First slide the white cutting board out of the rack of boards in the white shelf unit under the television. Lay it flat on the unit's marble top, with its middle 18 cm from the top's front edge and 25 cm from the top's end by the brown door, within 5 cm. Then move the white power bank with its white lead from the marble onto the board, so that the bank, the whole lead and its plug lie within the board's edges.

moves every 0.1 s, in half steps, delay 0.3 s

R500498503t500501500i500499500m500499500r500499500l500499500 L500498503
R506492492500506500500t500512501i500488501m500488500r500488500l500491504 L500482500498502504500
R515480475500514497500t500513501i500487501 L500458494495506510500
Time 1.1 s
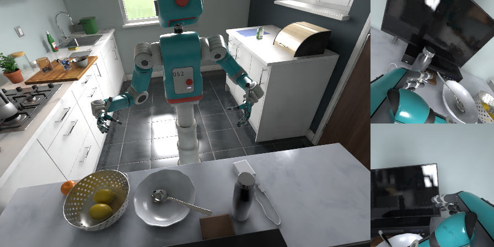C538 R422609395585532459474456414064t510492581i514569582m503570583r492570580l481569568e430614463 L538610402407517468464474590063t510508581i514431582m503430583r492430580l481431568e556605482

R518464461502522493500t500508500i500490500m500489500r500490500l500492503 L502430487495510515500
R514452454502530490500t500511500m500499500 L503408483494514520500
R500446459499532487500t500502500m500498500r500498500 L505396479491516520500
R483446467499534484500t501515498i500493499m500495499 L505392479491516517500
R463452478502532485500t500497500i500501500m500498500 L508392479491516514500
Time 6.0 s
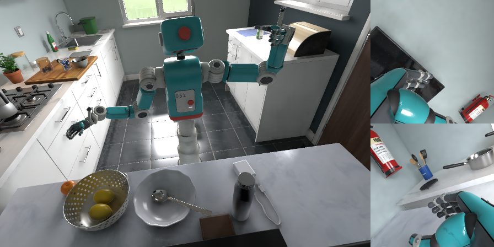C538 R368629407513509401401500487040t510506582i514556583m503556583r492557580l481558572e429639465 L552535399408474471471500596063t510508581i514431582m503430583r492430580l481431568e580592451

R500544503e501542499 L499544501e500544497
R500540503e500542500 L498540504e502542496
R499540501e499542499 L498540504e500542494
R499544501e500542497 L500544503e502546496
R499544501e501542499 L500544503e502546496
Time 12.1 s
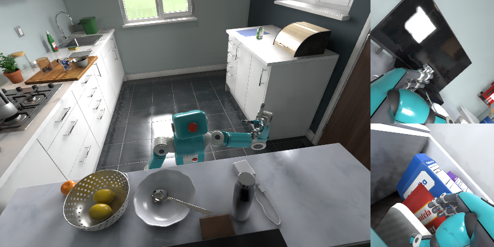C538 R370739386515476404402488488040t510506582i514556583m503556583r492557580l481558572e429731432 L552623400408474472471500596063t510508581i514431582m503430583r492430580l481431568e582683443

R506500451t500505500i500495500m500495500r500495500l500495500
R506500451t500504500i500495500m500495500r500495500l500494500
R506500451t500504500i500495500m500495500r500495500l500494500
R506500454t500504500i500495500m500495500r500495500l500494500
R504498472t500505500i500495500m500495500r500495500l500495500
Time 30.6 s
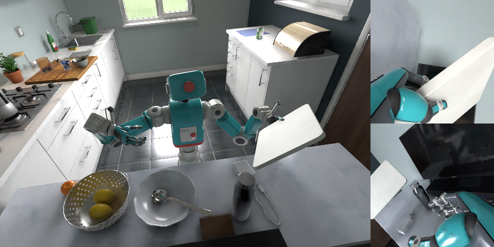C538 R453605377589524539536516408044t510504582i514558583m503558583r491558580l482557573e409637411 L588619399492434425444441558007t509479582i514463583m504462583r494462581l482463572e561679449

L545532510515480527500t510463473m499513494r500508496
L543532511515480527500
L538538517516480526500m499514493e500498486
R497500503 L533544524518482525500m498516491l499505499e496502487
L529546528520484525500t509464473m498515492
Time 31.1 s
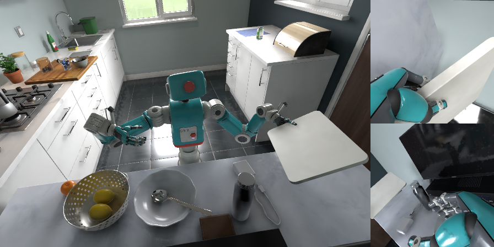C538 R453605377589524539536516408044t510504582i514558583m503558583r491558580l482557573e409637411 L602628402522449417452420536007t509479582i515462584m505461583r493461580l483463572e564677451

L527546526520484525500m501512494r500508496
L523548522519484523500
L517552512519482523500
L506552503519484520500i497523487m500513493r500507497l500506498e491508487
L500550497518486516500e486512483
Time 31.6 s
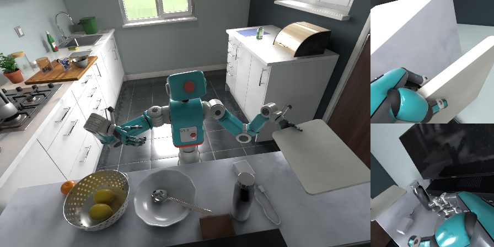C538 R453605377589524539536516408044t510504582i514558583m503558583r491558580l482557573e409637411 L612641407545476414468406510007t510478582i515462584m503461583r493461580l482463573e565676451

L497544494517490512500
L497538494515496508500
L497528497511500503500i497524486m499514493
L499520499508500500500
L499512499506500500500
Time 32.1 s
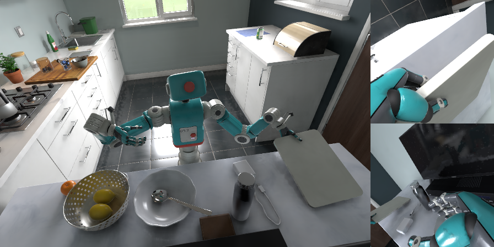C538 R453605377589524539536516408044t510504582i514558583m503558583r491558580l482557573e409637411 L615656408559502419485402486007t512478582i515461584m504461583r493462580l483464572e563677450

Lr500503499
hold
hold
hold
hold
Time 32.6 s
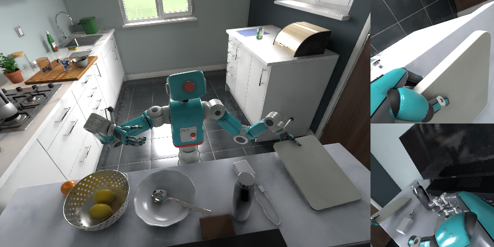C538 R453605377589524539536516408044t510504582i514558583m503558583r491558580l482557573e409637411 L615662407559510420486403478006t514478582i514462584m504463583r493464579l482467571e563678451

Lt504464473l501502499
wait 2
L497498500t504467479i498517492m499510495l501501500
Lt502479491i499502498m498504497r499499500
L499498501t500507502i501479500m498485501r499486502l498494502
Lt499537495i502458491m499464496r498466499l494477500
Lt498545490i500457486m500455489r499457492l495462491
Lt496536488m500467489r501465488l500463483
Lt498518489m500485492r501480489l502475483
Lm500494496l503487487
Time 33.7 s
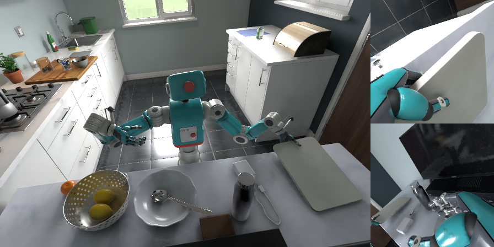C538 R453605377589524539536516408044t510504582i514558583m503558583r491558580l482557573e409637411 L614662407559510420486403478032t513486584i515441584m503447584r491449581l479456574e562678451

Lr500496497l501492489
L499498501m500498498l502495492
Lt500501499l501500500
L498498507i500502502r500498499l501501502
L497498517r500497498l501502503
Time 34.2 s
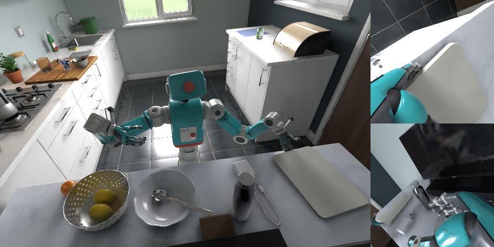C538 R453605377589524539536516408044t510504582i514558583m503558583r491558580l482557573e409637411 L614662407559509420486403479063t510524571i514411569m502412571r492414569l479416553e562678451

L495498524i500502502
L492498529i500500501
L493488531496498501500r500497498
L496470528484496501500
L498448518472496502500i500500499r499500500
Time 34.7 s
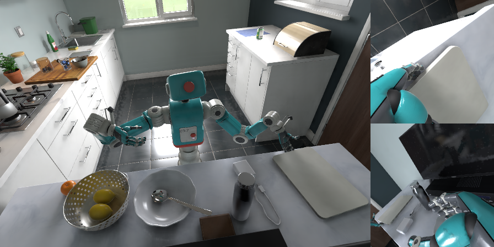C538 R453605377589524539536516408044t510504582i514558583m503558583r491558580l482557573e409637411 L614662409559509420486403479063t510525570i514413570m502412570r492413569l479417554e562679452

L498430507466494502500r500501501
L500426497465492503500e522476474
L500438489463492504500r500501501e515480475
L500458489470494503500
L500480494484498501500
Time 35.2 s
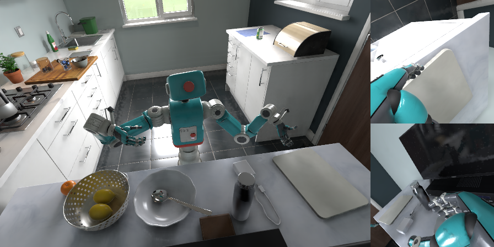C538 R453605377589524539536516408044t510504582i514558583m503558583r491558580l482557573e409637411 L613652415561497421488401495063t510525570i514413570m503412570r491411568l479417554e563678449

L500494500
hold
hold
L499498501
L497492497502504493500
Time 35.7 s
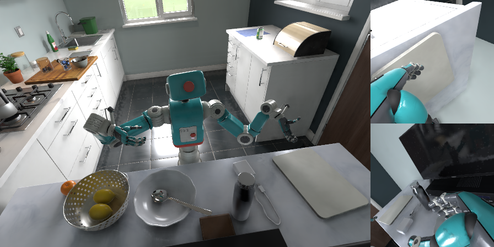C538 R453605377589524539536516408044t510504582i514558583m503558583r491558580l482557573e409637411 L613642413565483426490402515063t510525570i514413570m503412570r491412568l479417554e565675445

L492484488505512485500
L484474477509520475500
L477464467514530465500e509488492
L467454459516538452500e512484489
L458446452518544443500e514480492
L444444446521548431500e517476492
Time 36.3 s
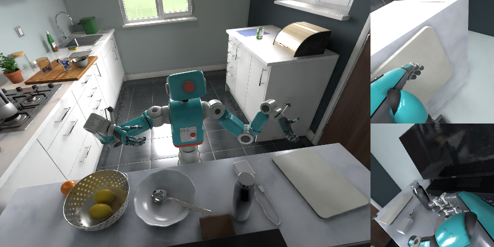C538 R453605377589524539536516408044t510504582i514558583m503558583r491558580l482557573e409637411 L611638408554479418478403511063t510525570i514413570m503412570r491412568l479417554e566674446

L431444444525554422500e519474494
L420446446526558413500e519470494
L410452447524560403500e520466495
L400464451523564396500e520466498
L394476460524566390500e520462498
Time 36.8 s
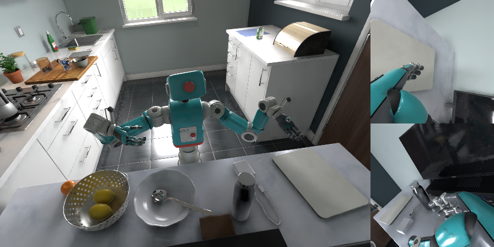C538 R453605377589524539536516408044t510504582i514558583m503558583r491558580l482557573e409637411 L595624394500481402431429514063t510525570i514413570m503412570r491412568l479417554e570668444

L394490468522568386500e520458501
L396504477518568385500e518458505
L403518487515570384500e517458506
L414532496512572387500e515458510
L426542503509572393500e514458515
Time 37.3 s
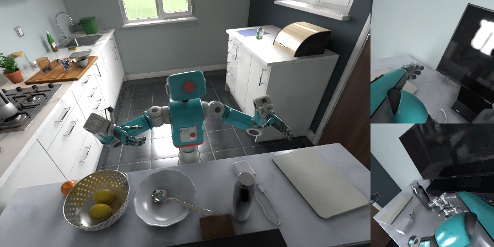C538 R453605377589524539536516408044t510504582i514558583m503558583r491558580l482557573e409637411 L567619382449532420417505555063t510525570i514413570m503412571r491412569l479417554e576658443

L439548508506572398500e512458516
L453552514503572407500e509460516
L465554519501570417500e508460520
L477552522498568425500e508462526
L486548524495566436500e505468523
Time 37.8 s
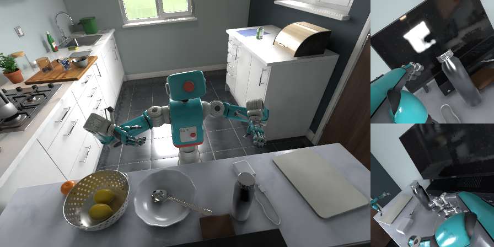C538 R453605377589524539536516408044t510504582i514558583m503558583r491558580l482557573e409637411 L548630382469584456497546589063t510525570i514413570m503412571r491412569l479417554e580647447

L495546524493560446500e502474523
L501542524492554453500e501480524
L505538523490550460500e499480525
L508534520487544468500e501482524
L511528520487538474500e499486523
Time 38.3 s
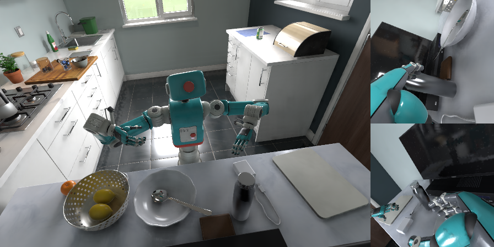C538 R453605377589524539536516408044t510504582i514558583m503558583r491558580l482557573e409637411 L544644387500592461569528567063t510525570i514413570m503412571r491412569l479417554e581637454

L512522519487532480500e498492521
L512520516486526483500e498494518
L512518513486522485500
L511512512488516490500
L510510510489512491500
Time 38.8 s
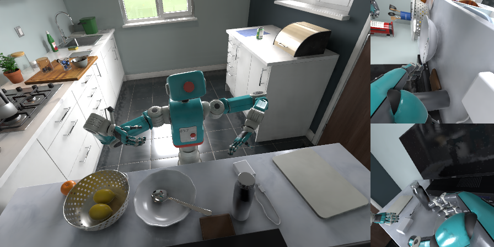C538 R453605377589524539536516408044t510504582i514558583m503558583r491558580l482557573e409637411 L547651391507586450592513536063t510525570i514413570m503412571r491412569l479417554e581632462

L508508509490510493500
L505504506
L504502504497504497500
hold
L500500503
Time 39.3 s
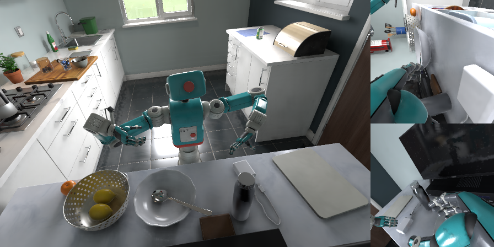C538 R453605377589524539536516408044t510504582i514558583m503558583r491558580l482557573e409637411 L549654393508580440597508523063t510525570i514413570m503412571r491412569l479417554e580629467

hold
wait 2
L502524485515500508500t500496504i500505504m500505504r500506504l501503504
L503548468528500515500
L501562460528500515500r500505504
L501562469522500512500i500504503m500505503r500505503l501503504
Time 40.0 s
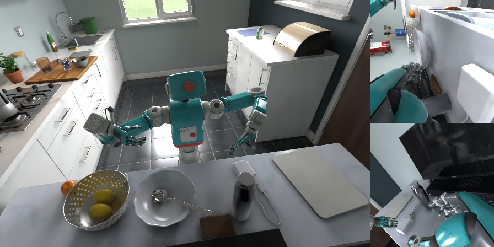C538 R453605377589524539536516408044t510504582i514558583m503558583r491558580l482557573e409637411 L549655393508579440597507522063t510525570i514413570m503412571r491412569l479417554e579629467

L501556480514500506500t500498501i500503503m500504503l501504504
L499548490t500498501i500504503
L497528497t500497502r500501501
L500510500t500497502r500505504l500504504
Lt501494503i500503501m500502500
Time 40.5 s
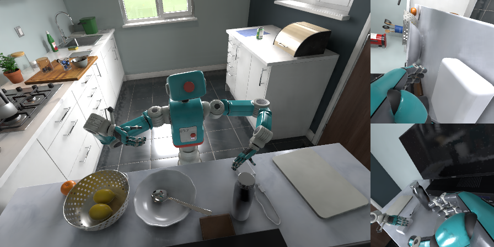C538 R453605376589524539536516408044t510504582i514558583m503558583r491558580l482557573e409637411 L550670385498590457596513523063t510520574i514419575m503420576r491420574l481422560e581639454

L499500501t501494503i500505502m500503501r500505503l500504503
Lt501494503r500503502l500503502
Lt500494503i500503502m500502502r500502501
Li500502502m500502502r500502501l500502501
Lt501495502i500502501m500503501r500502501l500502502
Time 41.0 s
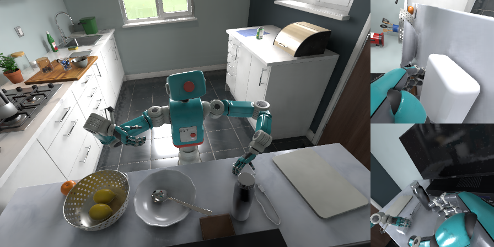C538 R453605377589524539536516408044t510504582i514558583m503558583r491558580l482557573e409637411 L550673385499591458596512524063t510517576i514424578m503422577r491425578l481427565e581641453

Lt502494503i500504502m500504502r500503501l500503502
Lt502495502r500503501
hold
hold
Lt502498501i500505502r500501500
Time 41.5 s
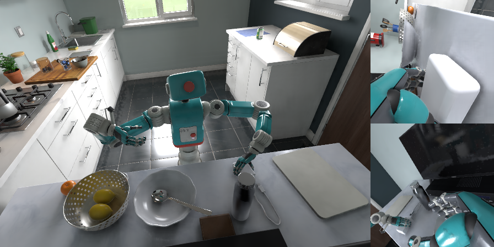C538 R453605377589524539536516408044t510504582i514558583m503558583r491558580l482557573e409637411 L550673385499591458596512523063t508511579i514428580m503426580r492429580l481431567e581641453

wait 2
L499498501t501499500i500503501
L499494501t500499500i500501500
Lt500501499i500499499m500499499r500499500l500499499
hold
Lr500499500
hold
